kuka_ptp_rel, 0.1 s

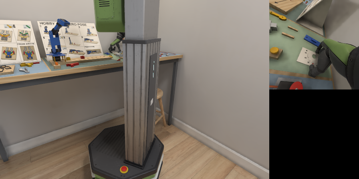R joints -57 105 64 52 70, 380 -556 802, -5 1 -100, 72 69 -3, 33, tips 16 14 111, 15 80 111, 6 44 71, -10 40 64. Torso joints 615. Base. Camera -364 715 990, 36 -86 -37, -92 -39 0

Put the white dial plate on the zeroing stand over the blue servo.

PTP_REL {A1 0.03, A2 0.09, A3 -0.23, A4 0.42, A5 0.17}
GRIP(18.0)
